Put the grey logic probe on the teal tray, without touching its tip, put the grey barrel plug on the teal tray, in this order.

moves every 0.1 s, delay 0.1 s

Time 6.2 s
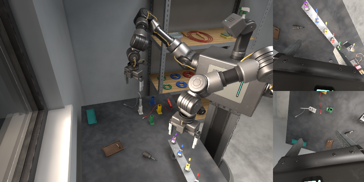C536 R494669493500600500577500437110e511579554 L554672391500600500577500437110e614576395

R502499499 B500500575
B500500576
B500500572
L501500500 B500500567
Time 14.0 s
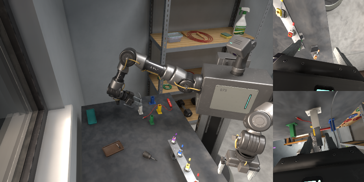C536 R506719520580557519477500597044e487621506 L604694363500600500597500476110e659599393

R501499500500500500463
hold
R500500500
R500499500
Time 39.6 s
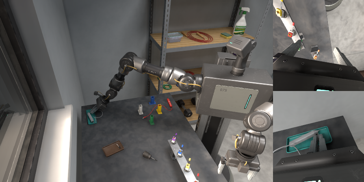C536 R413740517428566481475501597007e487636521 L604694363500600500597500476110e659599393

R501498502507488481500
R501497503509487479500
R501497504510486479500
R502496504510486480500
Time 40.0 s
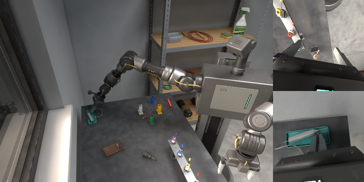C536 R413739518450584478460500591007e487634520 L604694363500600500597500476110e659599393

R502496505511486481500
R502496506512487482500
R501496506513487482500
R501496505511489486500
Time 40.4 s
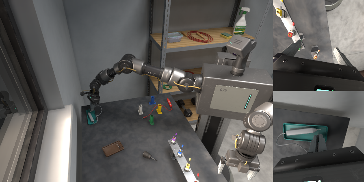C536 R413738520479597485442500581007e485638515 L604694363500600500597500476110e659599393

R501497504509492490500
R501498502505496494500
hold
hold
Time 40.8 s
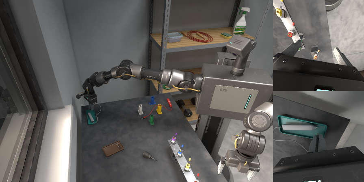C536 R413736522496600496433500574007e482645510 L604694363500600500597500476110e659599393

hold
R501493500
R501485500
R501474500500501501500
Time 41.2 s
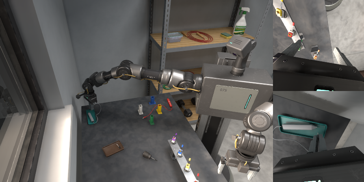C536 R413736522497600496433500574007e482644509 L604694363500600500597500476110e659599393

R502468500
R502465501500502500500
R502465500
R501465500500502500500
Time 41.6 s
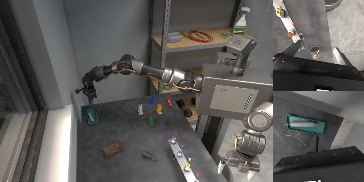C536 R414724522496600496434500575007e484634509 L604694363500600500597500476110e659599393

R501467500
R502474500500501500500
R501482500
R500491500
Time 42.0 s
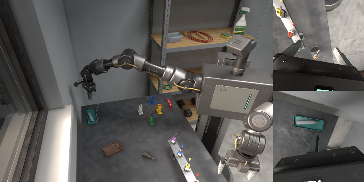C536 R414710522495600496435500576007e487625509 L604694363500600500597500476110e659599393

R500497500
hold
hold
hold
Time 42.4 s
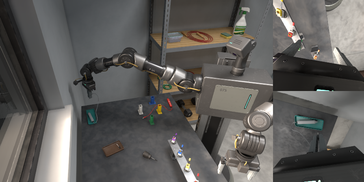C536 R414708522495600497436500576007e487624509 L604694363500600500597500476110e659599393

R499506501499504501500
R498514501499508502500
R496524501498511503500
R495530501497514504500
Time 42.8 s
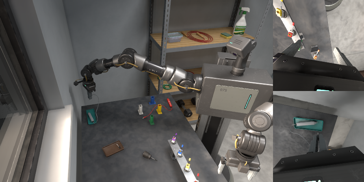C536 R414712522493600496441499581007e487625509 L604694363500600500597500476110e659599393

R494533502497516505500
R494533502497516506500
R494532502498516506500
R495531501498515506500
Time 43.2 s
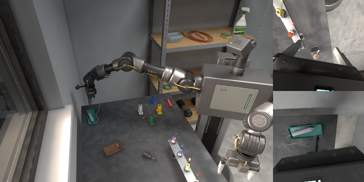C536 R411726523485599494461500592007e485632512 L604694363500600500597500476110e659599393

R496525501499512505500
R497517502499509503500
R499508501
R500502500
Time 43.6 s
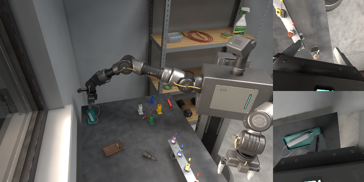C536 R409735523479598495476500597007e484638514 L604694363500600500597500476110e659599393

hold
hold
R499503500500501502500
R499506499
R499508499499501503500
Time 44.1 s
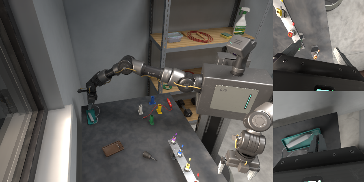C536 R409736523477597495477500597007e484638514 L604694363500600500597500476110e659599393

R498507499499501503500
hold
R500501500
hold
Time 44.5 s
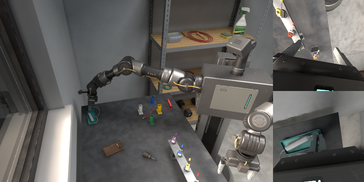C536 R408739523475597494478500598007e484640514 L604694363500600500597500476110e659599393

hold
R500500500500500500510
R500500500500500500507
hold
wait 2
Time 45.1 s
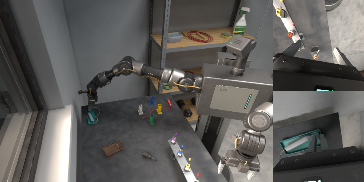C536 R408739523475597494478500598014e484640514 L604694363500600500597500476110e659599393

hold
R501496500
R501489500
R501479500500500500536
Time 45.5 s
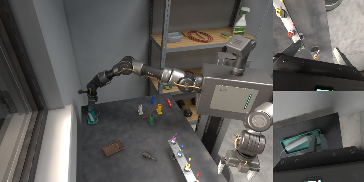C536 R408738523475597494478500598014e484639515 L604694363500600500597500476110e659599393

R502468501
R504461501
R506459501
R506465501
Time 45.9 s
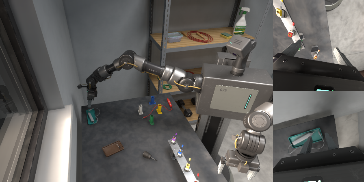C536 R410725523474596494478500598050e487630515 L604694363500600500597500476110e659599393

R504475501
R503486501
hold
R500499500
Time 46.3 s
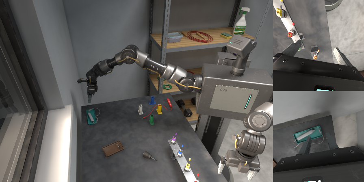C536 R411716524475597494478500598050e490621515 L604694363500600500597500476110e659599393

hold
hold
hold
hold
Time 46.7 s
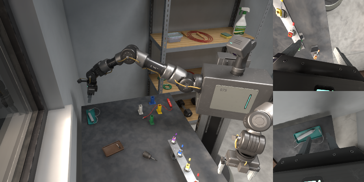C536 R411716524475597494478500598050e490621515 L604694363500600500597500476110e659599393

hold
hold
hold
hold
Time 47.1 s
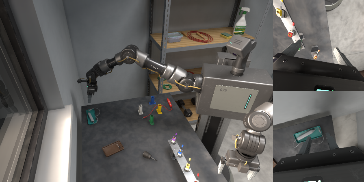C536 R411716524475597494478500598050e490621515 L604694363500600500597500476110e659599393

done
